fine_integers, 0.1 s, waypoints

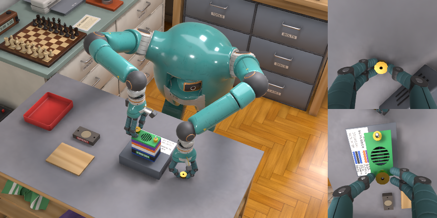R 547 -71 166, 1 0 -100, 98 -21 1, 31, tips 0 -24 146, 12 23 147, -12 24 147. L 576 127 17, 0 1 -100, 44 -90 -1, 17, tips 0 17 145, 12 -18 147, -12 -17 146. Base. Camera 1637 357 1366, -70 -21 -68, -32 95 3
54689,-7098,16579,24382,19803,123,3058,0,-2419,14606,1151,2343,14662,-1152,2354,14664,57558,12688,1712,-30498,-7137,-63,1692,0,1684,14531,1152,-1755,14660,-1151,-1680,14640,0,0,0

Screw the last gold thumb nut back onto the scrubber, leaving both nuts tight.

54688,-7119,16617,13167,28460,95,3109,0,-2431,14603,1151,2303,14657,-1151,2401,14657,57581,12698,1831,-30506,-7088,-31,297,0,235,13978,1151,-411,14170,-1151,-666,14316,-9,15,-2
